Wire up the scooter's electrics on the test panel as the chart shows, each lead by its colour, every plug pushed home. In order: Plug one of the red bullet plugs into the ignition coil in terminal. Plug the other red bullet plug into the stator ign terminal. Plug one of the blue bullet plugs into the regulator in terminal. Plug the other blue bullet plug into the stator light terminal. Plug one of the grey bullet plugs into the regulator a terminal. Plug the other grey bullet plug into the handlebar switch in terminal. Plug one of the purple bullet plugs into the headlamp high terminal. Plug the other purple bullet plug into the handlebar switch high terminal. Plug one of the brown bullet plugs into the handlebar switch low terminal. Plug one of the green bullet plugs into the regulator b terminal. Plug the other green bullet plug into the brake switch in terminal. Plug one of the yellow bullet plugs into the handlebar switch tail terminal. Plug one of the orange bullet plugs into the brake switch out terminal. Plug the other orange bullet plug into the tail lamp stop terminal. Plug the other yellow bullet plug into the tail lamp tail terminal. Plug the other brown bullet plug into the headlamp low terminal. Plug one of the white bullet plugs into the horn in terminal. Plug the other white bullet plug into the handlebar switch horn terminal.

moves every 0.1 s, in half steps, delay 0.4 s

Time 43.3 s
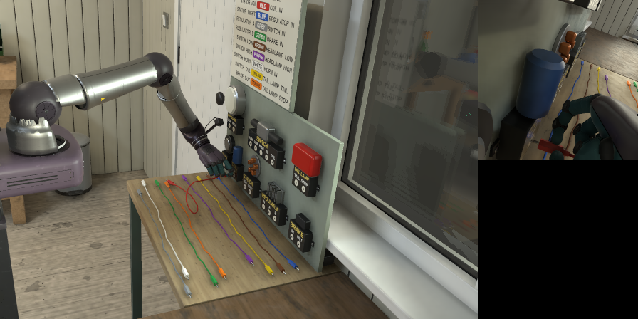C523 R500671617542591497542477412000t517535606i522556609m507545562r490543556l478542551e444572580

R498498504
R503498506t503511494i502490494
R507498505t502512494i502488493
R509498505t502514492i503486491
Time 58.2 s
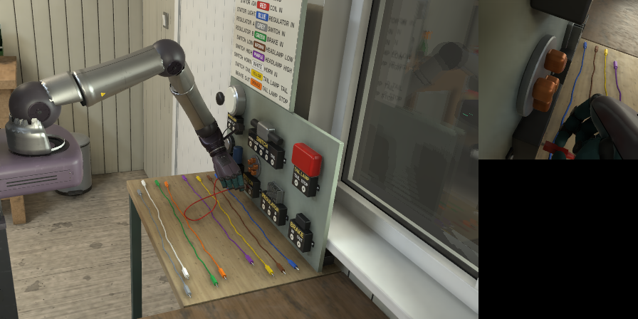C523 R513671598534593514536501407000t515536606i518555610m507545563r490543556l478542551e455560562

R504496502t505518488i505479484m500500499l500500499
R496498496500500500500t504512493i504485490
Rt501504498i501494497m499500500l500500501
R494498497t500499500i500501500m500500501l500500501
Rt500497500i500503500
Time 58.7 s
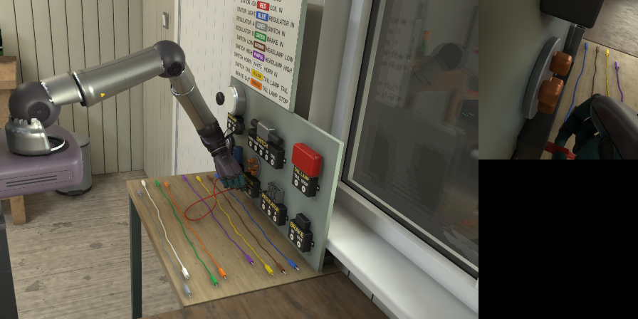C523 R513671598534593514536501407000t515536606i518555610m507545563r490543556l478542551e455561562

Rt499495501i499505500
Rt501492501i499509498m500499505r500498504l501498502
Rt502498500m500498507r500499503l500499503
Ri500503499m500499507r500498506l501498505
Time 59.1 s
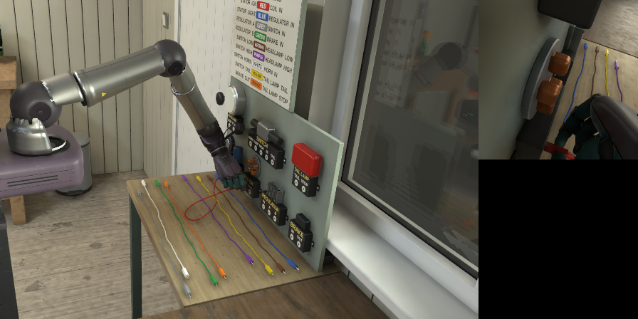C523 R513671597534593514536501407000t515536606i518556610m506545563r490543556l478542551e455560562

Ri500499500m500500506
Rl500500503
R498498496t501500500r500500502l500500502
R493492495r500500502
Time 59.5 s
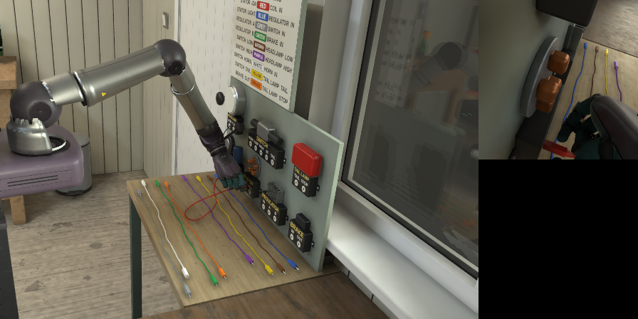C523 R512671598534593514536501407010t516529607i518564608m507544568r490541558l478541553e455560562

R489484491t500493500i499506499r500500502l500500501
R478476484t499491501i499508499r500500502l500500501
R473470473r500500502
R481472450502492498500t500497500
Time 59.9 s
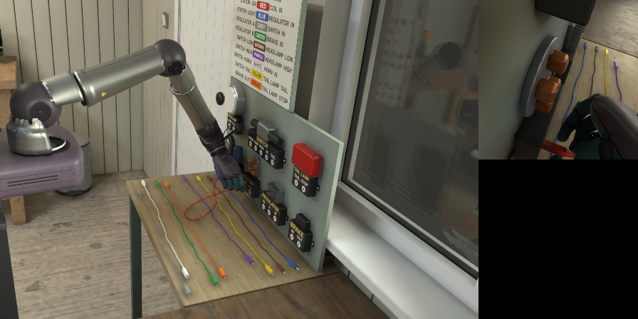C523 R512671597534593514536501407007t517531606i518564608m507543573r490540563l478540558e455560562

R496478424502484498500
R519488397502474498500t500500499
R536496382502468498500
R547502374502466496500
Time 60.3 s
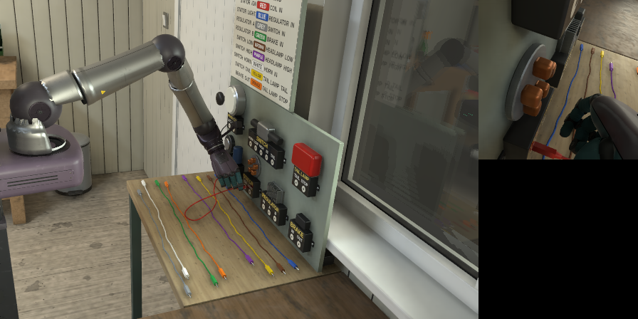C523 R509668595534593514536501407020t517523607i517571607m507544574r490540566l478540559e454553559

R549504372502464496500
R551504374502464496500
R551504374502464496500e515486414
R551504374504464496500e518494402
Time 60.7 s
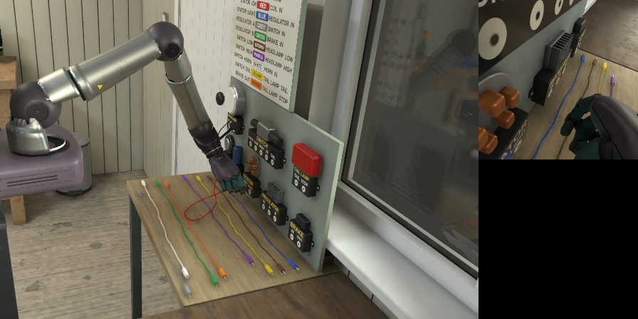C523 R512666582534592519547501412020t517523606i517571607m507544574r490540566l478540559e454547551

R549506372504464496500e518502387
R549506372502464496500e517510372
R549506374501464494500e513520356
R551504376501464494500e505530341
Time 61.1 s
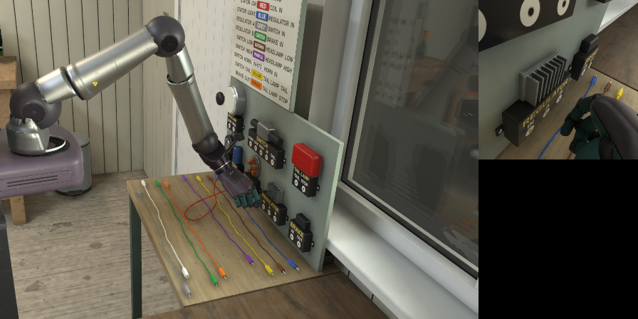C523 R521667561531591527564500423020t517523606i517571607m507544574r490540566l478540559e456542539

R551504376503464494500e494540330
R553504376503464494500
R553504378503464494500
R550506386503466494500
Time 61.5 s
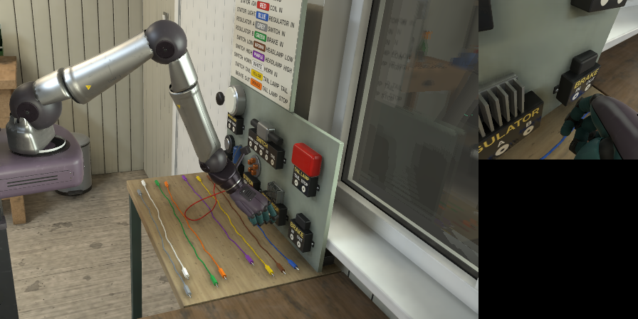C523 R529668541527590534579500438020t517523606i517571607m507544574r490540566l478540559e459543519

R546508399501470494500
R535520432502480496500
R526530465
R513526493
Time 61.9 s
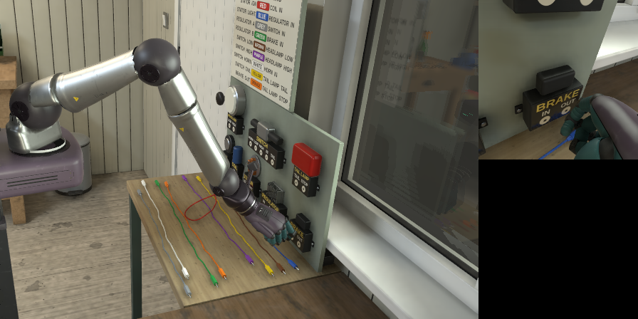C523 R538669521521589540590498456020t517523606i517571607m507544574r490540566l478540559e458550492

hold
R500502502500500498500
hold
hold
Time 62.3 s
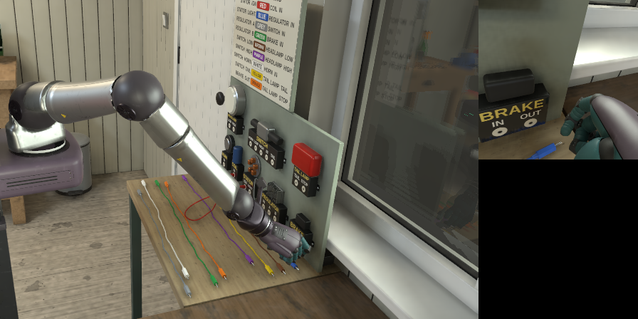C523 R544672508517588543595497468020t517523606i517571607m507544574r490540566l478540559e453563473

hold
hold
hold
R498496504
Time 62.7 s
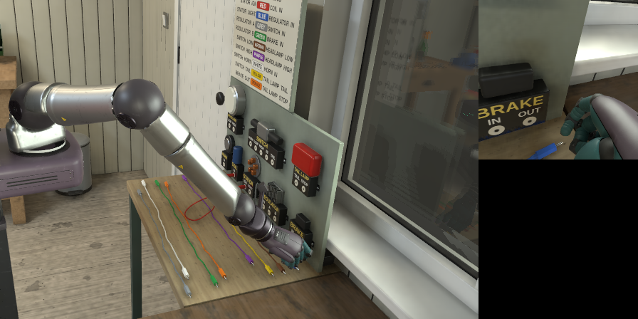C523 R545674508517588544595497469020t517523606i517571607m507544574r490540566l478540559e453566472

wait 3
R505508506
R513516511
R519528512
R519530512
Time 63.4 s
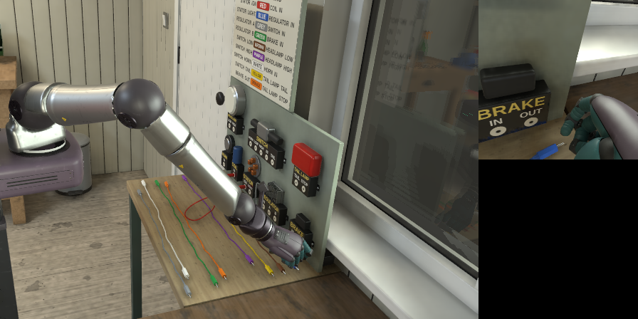C523 R545674509518588544595497469020t517523606i517571607m507544574r490540566l478540559e453565473

R513532507
R507528505
R502524504
R500520502
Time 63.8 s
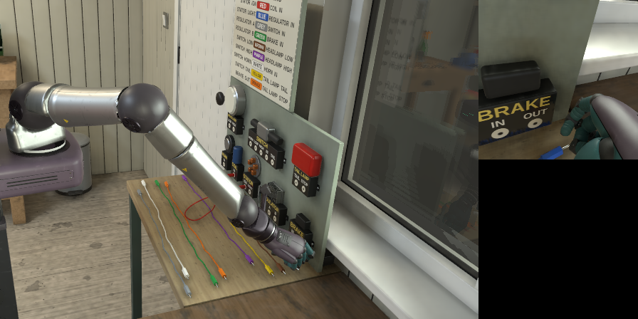C523 R548678510517588544595497469020t517523606i517571607m507544574r490540566l478540559e456570475

R498514500
R498510500
hold
hold
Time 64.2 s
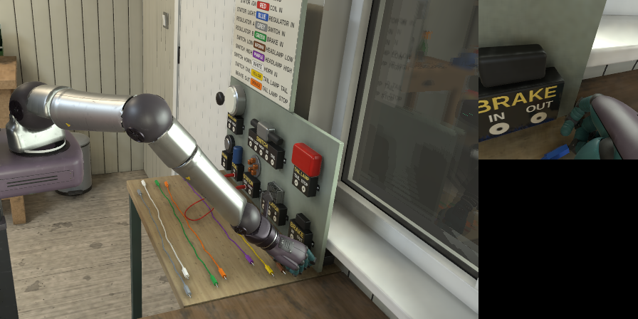C523 R549682511517588544595497469020t517523606i517571607m507544574r490540566l478540559e457573475

hold
Rt500505500i501495500
hold
hold
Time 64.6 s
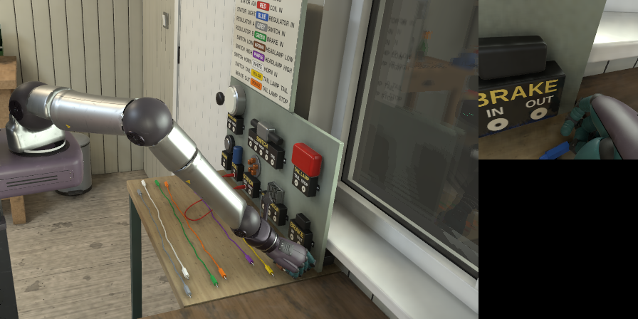C523 R549684511517588544595497469020t517522606i517571607m507544574r490540566l478540559e457575475

Ri500496500
Ri500496501
Rt499499500i500496501
Rt499498500i501495500
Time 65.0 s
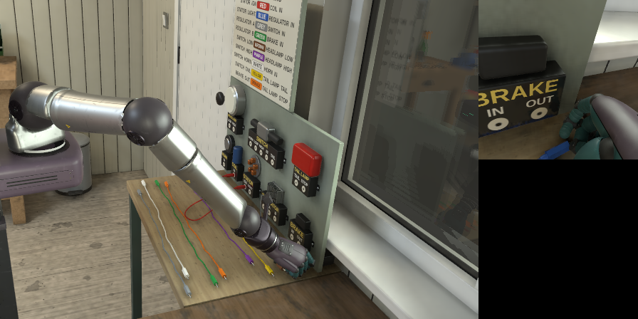C523 R549684511517588544595497469016t518524606i518567607m507544574r490540566l478540559e457575475

Ri501495500
Ri501495500
Ri500495500
Ri500495500
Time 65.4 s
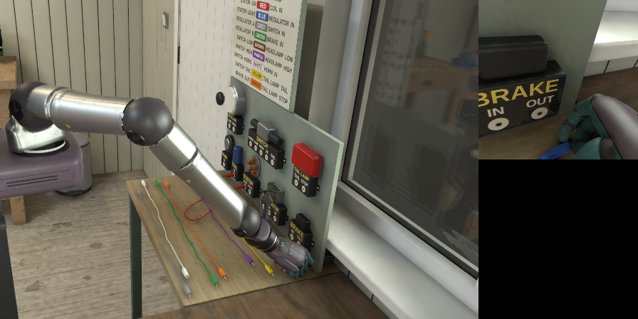C523 R549684511517588544595497469013t518525606i518563608m507544574r490540566l478540559e457575475

Ri501495500
Ri501495499
Ri501495499
Ri500495499
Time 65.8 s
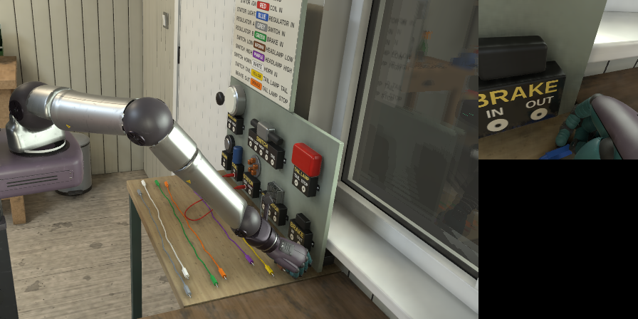C523 R549684511517588544595497469011t518524606i519556608m507544574r490540566l478540559e457575475

Rt499501500i500499500
Rt499504499i500498498m499500499r500500499
Rt500507498i501496497m500500497r500500497l501500497
R498496500
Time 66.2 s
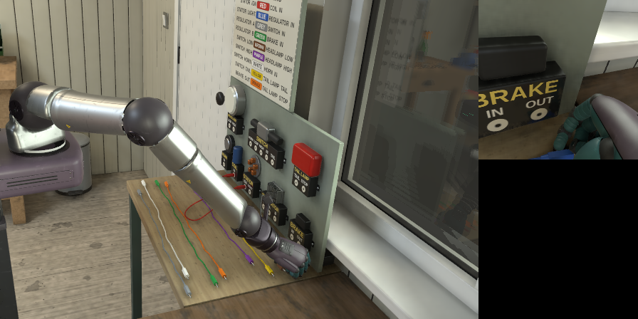C523 R549684511517588544595497469008t518524606i520551608m507544574r490540566l478540559e457575475

R498490500t499505499m500500497r500500497
R496478498i501495497m500500497r500500497l501501498
R494470499m500500497r500500497l500501498
R489462495t499502499i500495498m500500497r500500497l500500498
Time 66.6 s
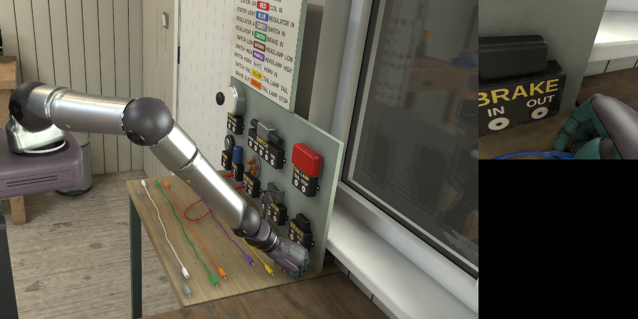C523 R549684511517588544595497469004t519527606i520550607m506544572r490540564l479540557e457575475

R485460496r500501498l500500498
R483464496t499501498l500500499
R488476497r499501500l500500501
hold
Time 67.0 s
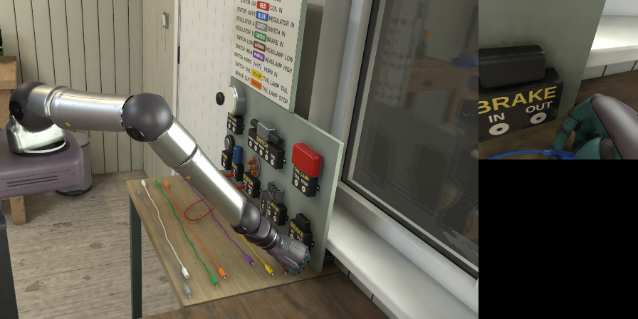C523 R549681511518588544595497469003t518529607i520550608m507544568r490540561l479541555e457573475

hold
R498498500i501496497m500500501r500500501
hold
R494498499
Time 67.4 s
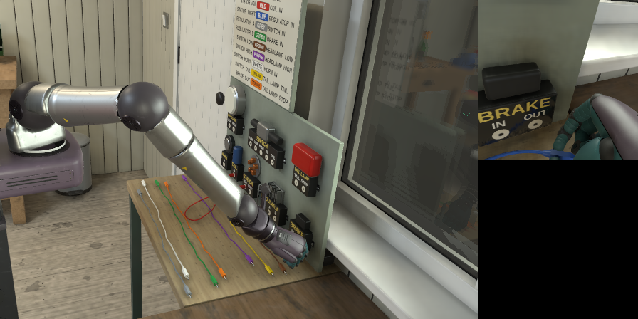C523 R547676510518588544595496469003t518528607i519550609m507544567r490541559l479540554e455567474

R477494494
R455492489500498500500
R437490491498488500500
R425492498496474500500
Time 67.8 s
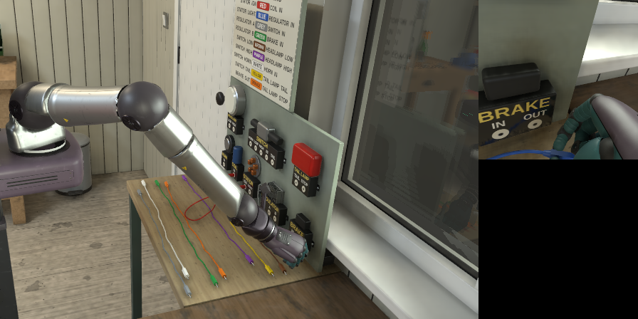C523 R547676510518588544595497469003t518528607i519550608m507544567r490541560l478540555e455567474

R424494508496460500500
R425496516494454501500
R428498520494450501500
R428498522494450499500t500503499i501495497r500501499
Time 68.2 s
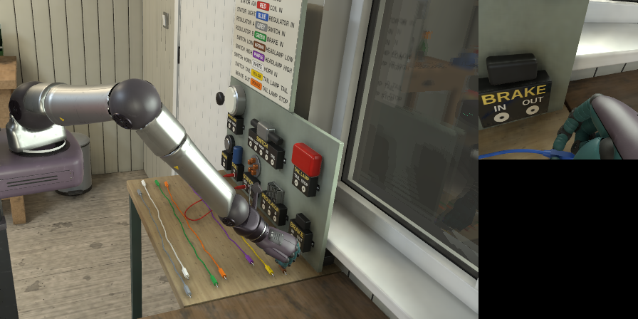C523 R540675508516589544596497472003t518528607i519550608m507544567r490541560l478540555e452565470

R426498524494450501500m500500499r500501498l500500499
R426498524494450501500t500504498i501494496m500501498l500501498
R426500524494448501500m500500497r500501498
R430506524494450501500m500501498r500501498l500501498
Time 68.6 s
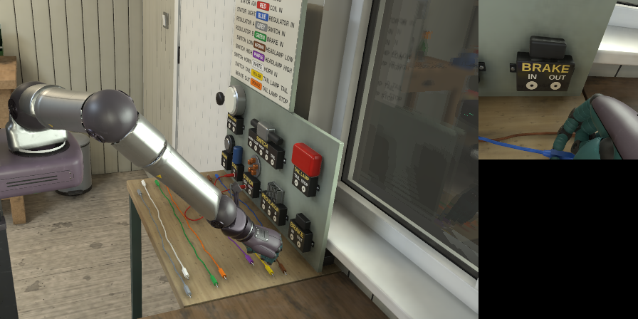C523 R527675511504590543600496497003t518528607i519550608m507544567r490541560l478540555e443568459

R436520521494458501500m500501498
R446536518496468500500
R463544512t499501499i501495497m500499500
R479544508t499500499i501496498m500499501r500500501l501500501
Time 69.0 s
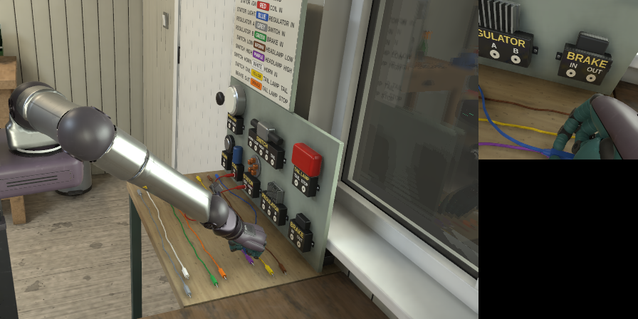C523 R515675514492592539597497526003t519530607i519551609m507544565r490542558l478541553e434574450

R492528503i500499499r500500501l500500501
Rt500499500i500501500m500501500r500500499l499500500
Rt500497500i499503501r500500499l500500499
R498500500t500495502i499505501
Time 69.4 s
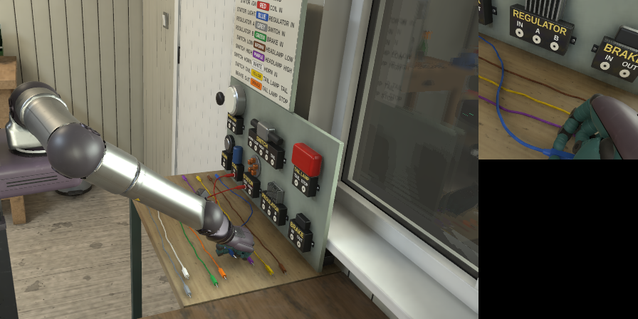C523 R507681517486593535591498542003t519529607i519550609m507544564r490543557l478542552e430581446

Rt499494500i498515500m500498503r500500503l501500501
Rt499499499m500500504r500499504l501498505
Rt499504499i499509499m500499507l500499503
R498496502t500505499m499500506r500497504l501498504
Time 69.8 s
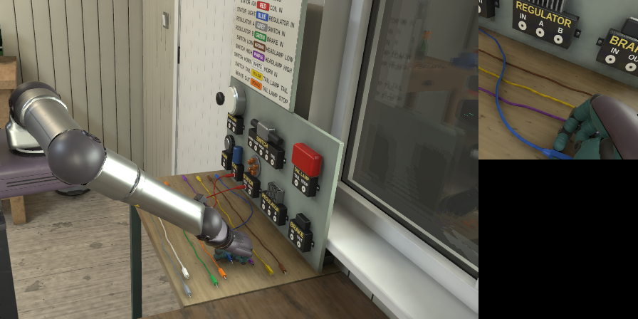C523 R506684517486593535590498543007t518527607i519552609m507545564r490543557l478542552e430585446

R498484502m499499505r500498504l501498503
R498468502r500499504l501499503
R498448500
R498438500
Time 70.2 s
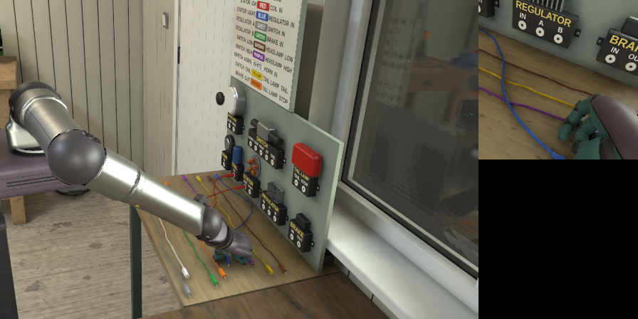C523 R506684517486593535590498543014t517526607i517566608m507544570r490542561l478540555e430585446

R498450500r500500501l500500501
hold
hold
hold
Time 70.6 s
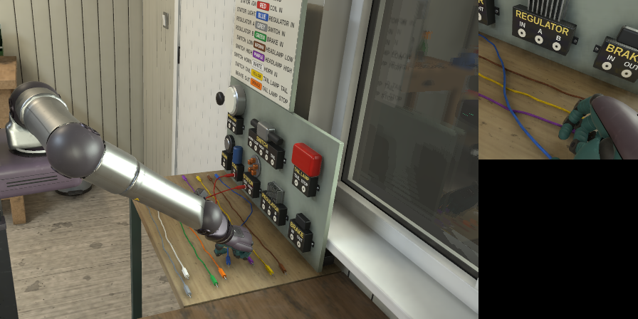C523 R506678517486593535591498542012t518528606i517567608m506543574r490540565l479539559e430581446

hold
R496498500500516500500t500498500i500501499
R492498501500532498500
R490498503500544498500
R488500503500548498500
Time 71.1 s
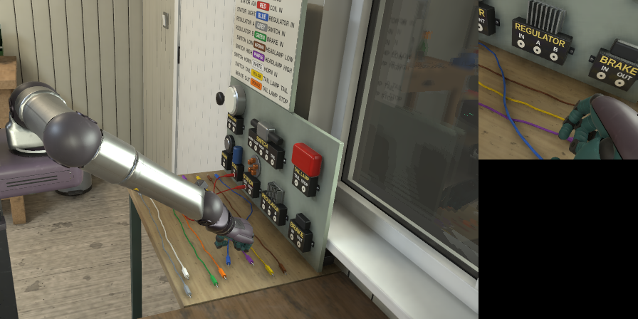C523 R506674517486593535591498542012t517528606i517567608m506543574r490540566l479539559e429576446

R490500503500548498500
R490500501500550498500
R490498501500550498500
R490498501500550498500
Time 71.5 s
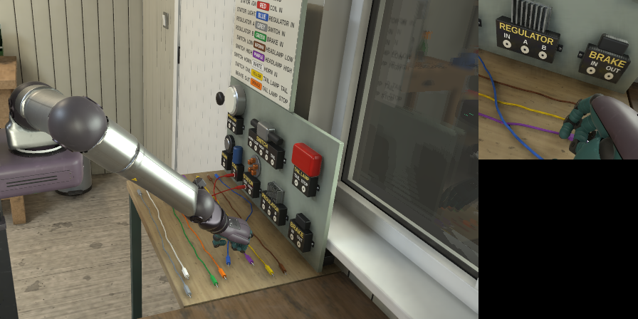C523 R505674517492593537596497527014t517526606i517568607m506543574r490540566l479539559e431569449

R490498501498550498500
R490498501498550498500
R490498501498550498500
R488500503500550498500
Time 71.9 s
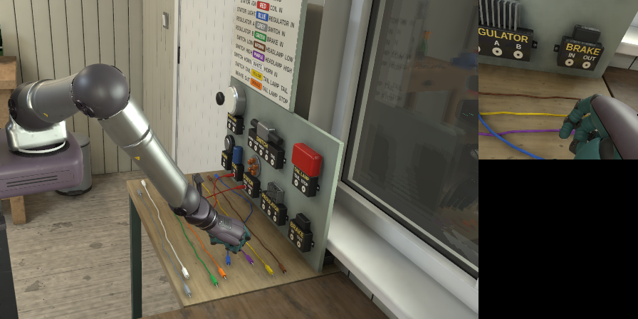C523 R505674517504592538600497498014t517526606i517568607m506543574r490540566l479539559e439556459

R488500503500548498500
R488500503500548498500e531502549
R490500503498548498500e531504545
R488500505498550498500
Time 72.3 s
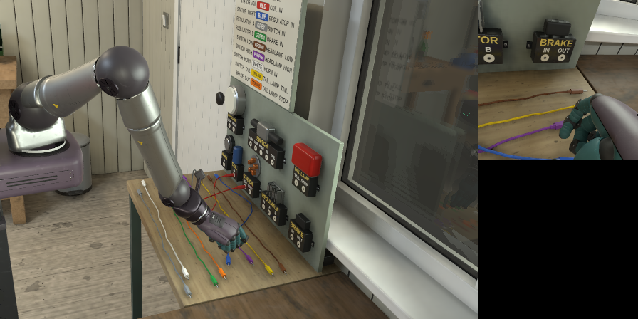C523 R504674517515592535595496470014t517526606i517568607m506543574r490540566l479539559e446550471

R488500505500550498500
R490500505500550498500
R490500505500550498500
R490500505500550498500
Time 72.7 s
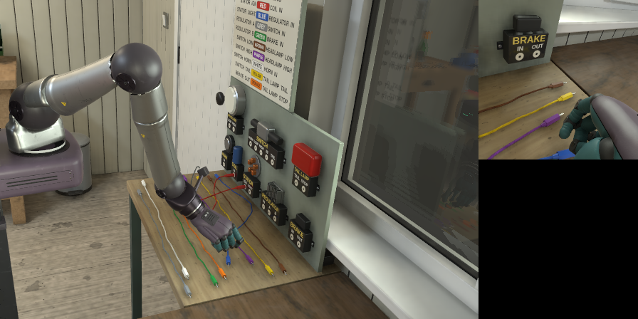C523 R503674517526592529583494445014t517526606i517568607m506543574r490540566l479539559e451549479

R490500505500550498500
R490500505500550498500
R492498505500550498500e519524528
R493498507500548498500e519524524
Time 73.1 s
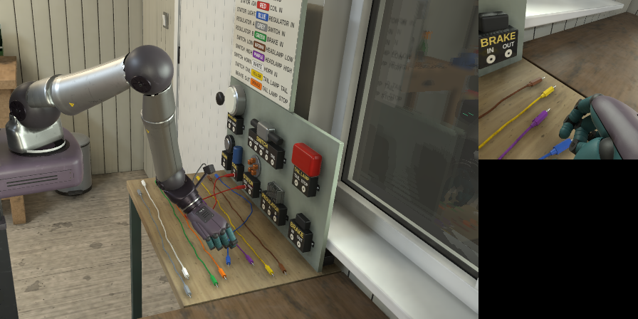C523 R502674518534592521564494423014t517526606i517568607m506543574r490540566l479539559e456551486

R492500505500548500500e516526522
R492500505500548500500e517526524
R492500505500550498500e516528522
R492500505500550498500
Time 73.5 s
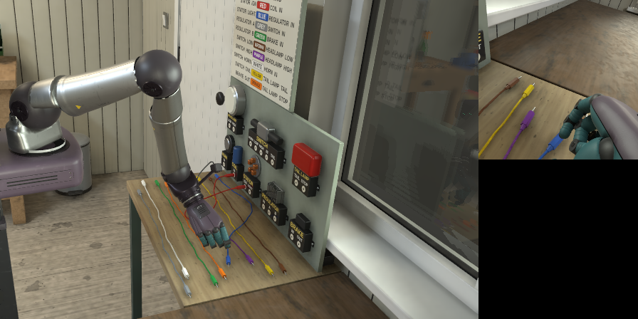C523 R501674518540591510539493408014t517526606i517568607m506543574r490540566l479539559e460554492

R492498505500550498500
R494500505500550498500
R494500505500550498500
R494500505500550498500
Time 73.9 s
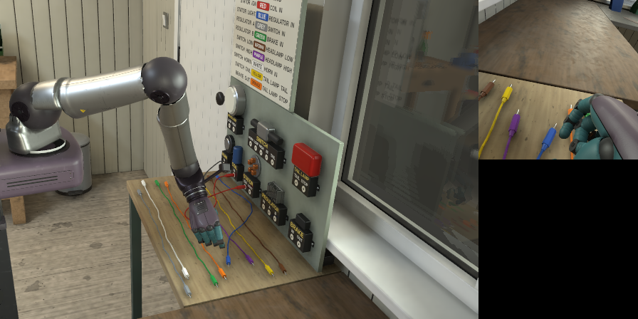C523 R500674519542591499512493401014t517526606i517568607m506543574r490540566l479539559e462559496

R494500505500550498500
R494498505500548498500
R494500505500548498500
R494500505502550498500e509534505
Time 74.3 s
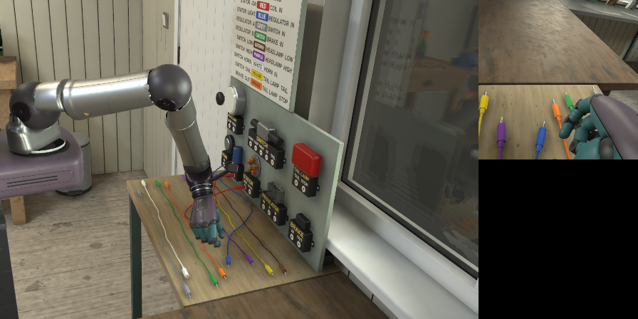C523 R499674519541590487484493402014t517526606i517568607m506543574r490540566l479539559e465563499

R494500503502550498500
R494500503502550498500
R496498502500548498500
R496500504500546498500
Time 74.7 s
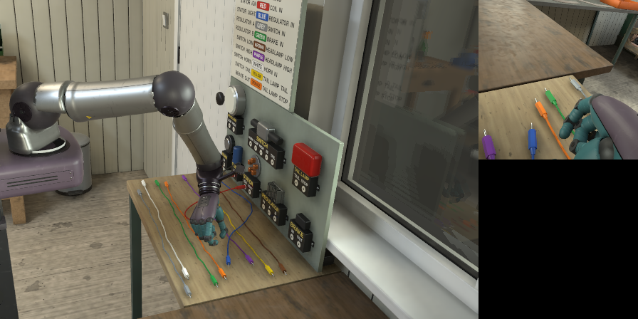C523 R498674519536590476457493410014t517526606i517568607m506543574r490540566l479539559e466567502

R496498502500534500500
hold
hold
hold
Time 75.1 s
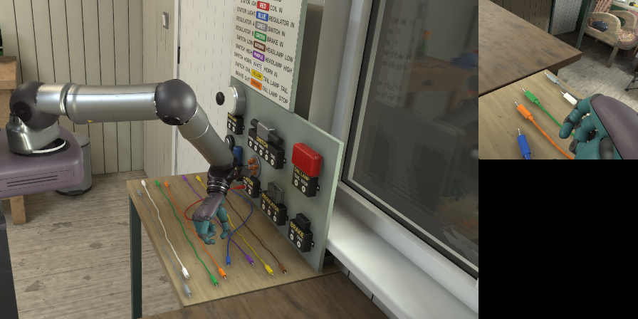C523 R497674519529590467433495426014t517526606i517568607m506543574r490540566l479539559e467572502

hold
hold
R500500500
R500500498
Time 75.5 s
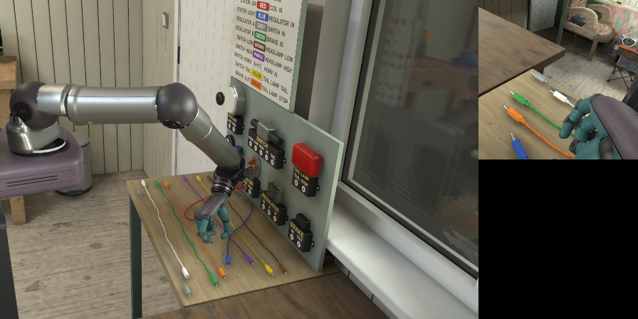C523 R497674519525590464425495434014t517526606i517568607m506543574r490540566l479539559e468574502

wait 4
R509504487
R519510474
R530520463
R532526460500498498500
R527532467
R518534476
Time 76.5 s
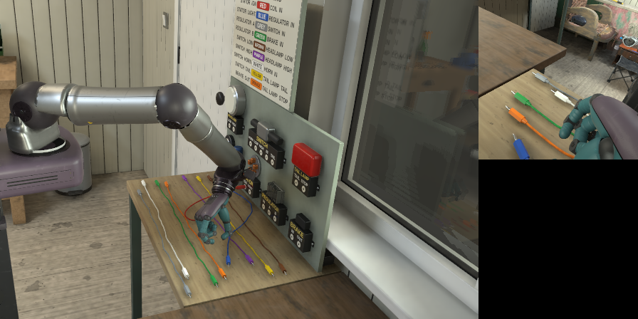C523 R498675519525590464425495434014t517526606i517568607m506543574r490540566l479539559e468574502

R509532487
R503526494500500500500
R500520498
R498512500
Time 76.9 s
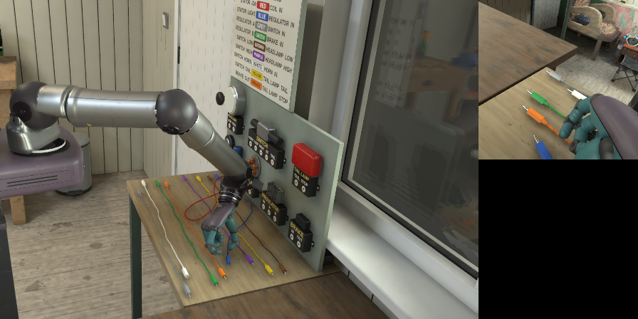C523 R503679513526590464425495434014t517526606i517568607m506543574r490540566l479539559e468577501

hold
hold
R498502500
Rt499504500i500495500
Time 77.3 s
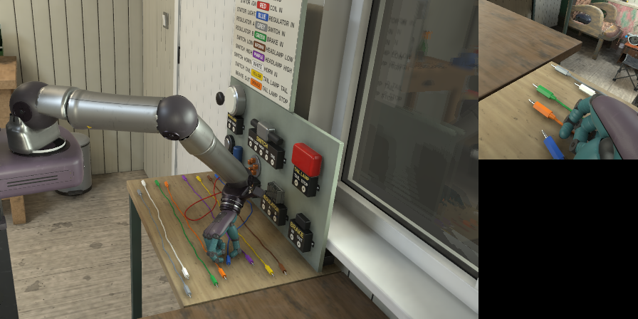C523 R504684511526590464425495434014t518526606i517568607m506543574r490540566l479539559e468581502

hold
hold
Rt500503501i501495500
Ri501495500
Rt499498501i500495500
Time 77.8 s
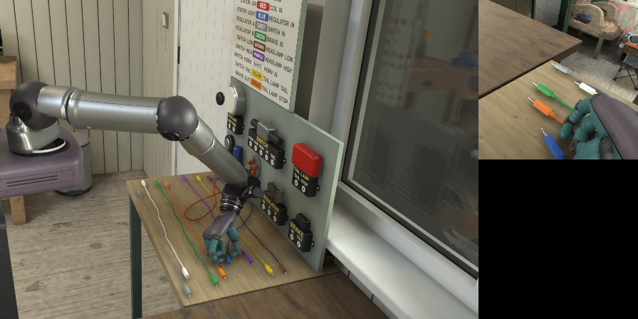C523 R504684512526590464425495434011t518528606i517565608m506543574r490540566l479539559e468581502

Rt499496500i500495500
Ri501495500
Ri501495500
Rt499500501i500499499
